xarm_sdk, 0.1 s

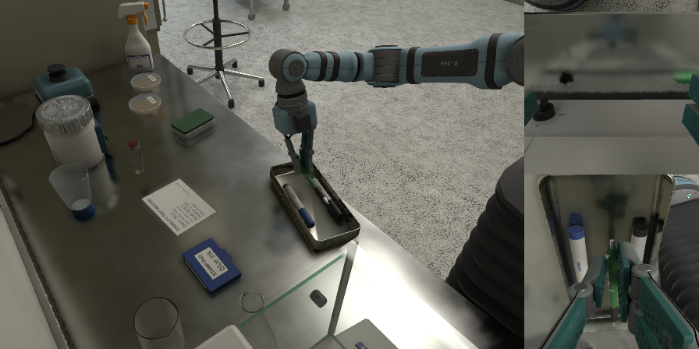R 329 -487 74, -1 29 -96, -96 26 9, 10. L 337 322 179, 0 0 -100, 0 100 0, 120. Camera 844 28 698, -45 -58 -67, -80 61 1
right.set_servo_cartesian([328.8, -486.9, 74.1, 174.9, 16.2, -106.3])
right.set_gripper_position(73)
left.set_servo_cartesian([337.0, 321.6, 178.9, -179.9, 0.1, 180.0])
left.set_gripper_position(850)

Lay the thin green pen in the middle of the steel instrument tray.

right.set_servo_cartesian([328.9, -487.0, 71.9, 174.9, 16.2, -106.3])
right.set_gripper_position(0)
left.set_servo_cartesian([336.7, 321.7, 178.9, -179.9, 0.1, 180.0])
